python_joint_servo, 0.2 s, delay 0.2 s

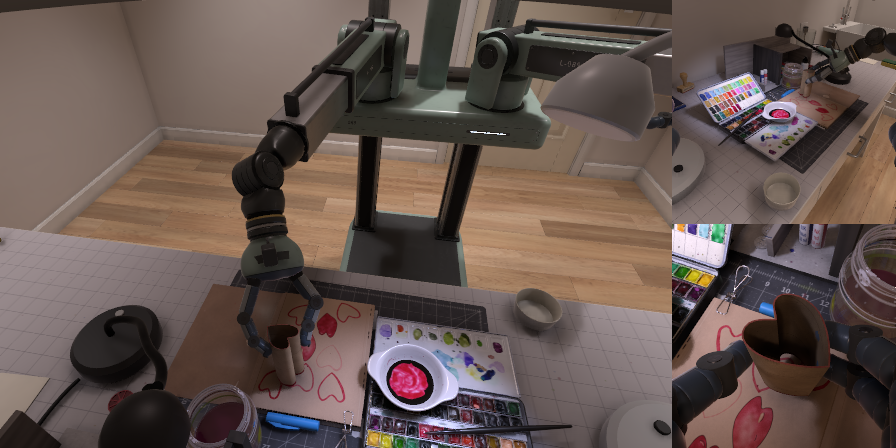R joints 11 86 191 35 -48 40, 818 -207 95, 69 31 -65, 42 -91 1, 38, tips 0 -27 145, 12 27 147, -12 28 147. L joints 46 96 97 82 -101 7, 549 345 312, 58 -80 -15, -80 -59 4, 126, tips 0 75 145, 12 -74 147, -12 -74 147. Torso joints 536. Camera 1103 -86 561, -76 -13 -64, -17 99 0
right.servo_j([0.187, 1.503, 0.191, 0.619, -0.844, 0.692])
right.gripper.move(0.038)
right.move_thumb(0.000, -0.027, 0.145)
right.move_index(0.012, 0.027, 0.147)
right.move_middle(-0.012, 0.028, 0.147)
left.servo_j([0.803, 1.674, 0.097, 1.438, -1.756, 0.119])
left.gripper.move(0.126)
left.move_thumb(0.000, 0.075, 0.145)
left.move_index(0.012, -0.074, 0.147)
left.move_middle(-0.012, -0.074, 0.147)
torso.move(0.536)

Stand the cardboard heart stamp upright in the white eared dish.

right.servo_j([0.050, 1.560, 0.171, 0.464, -0.807, 0.929])
right.gripper.move(0.023)
right.move_thumb(0.000, -0.018, 0.143)
right.move_index(0.012, 0.020, 0.145)
right.move_middle(-0.012, 0.022, 0.145)
